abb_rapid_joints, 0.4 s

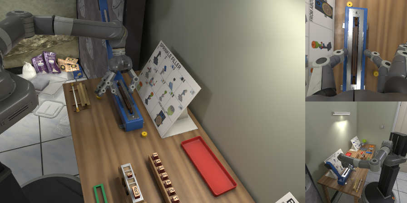R joints -41 99 -83 97 44 95 138, 531 -177 112, -32 -33 -89, -76 64 3, 46, tips 0 -36 176, 30 120 162, 0 33 178, -30 124 157. Torso joints 862. Base. Camera -217 -700 868, 67 32 -67, 48 -88 6
MoveAbsJ [-41.1,99.1,-83.3,97.1,44.5,94.7,138.1], vmax, fine, tool0;
g_MoveTo 46.1;
Set_thumb [0.0,-36.1,175.7];
Set_index [30.3,119.5,161.7];
Set_middle [0.0,33.3,177.7];
Set_ring [-30.3,124.1,157.1];
Set_torso [862.3];
Set_base [0.0,0.0,0.0];

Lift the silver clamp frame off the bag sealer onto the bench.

MoveAbsJ [-41.3,100.1,-82.6,97.1,46.2,93.7,138.4], vmax, fine, tool0;
g_MoveTo 46.0;
Set_index [30.3,124.8,156.5];
Set_middle [0.0,32.7,177.6];
Set_base [-0.2,0.0,0.0];
